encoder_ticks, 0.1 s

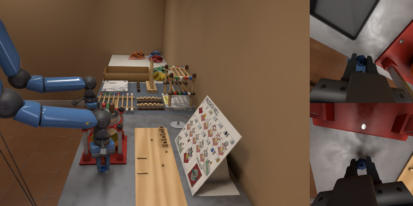R joints -14 24 53 0 -76 -90, 544 -99 36, 0 0 -100, 97 25 0, 25. L joints 10 9 80 0 -88 6, 481 288 66, 0 0 -100, 29 -96 0, 25. Torso joints 824. Base. Camera 573 -968 683, 19 91 -37, 98 -19 4
1886,2316,2649,2045,1178,1021,25,2166,2146,2957,2050,1044,2121,25,824,0,0,2048

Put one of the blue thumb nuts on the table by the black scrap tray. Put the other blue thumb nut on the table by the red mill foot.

1885,2332,2589,2045,1224,1021,9,2169,2152,2883,2049,1110,2056,9,824,0,0,2048
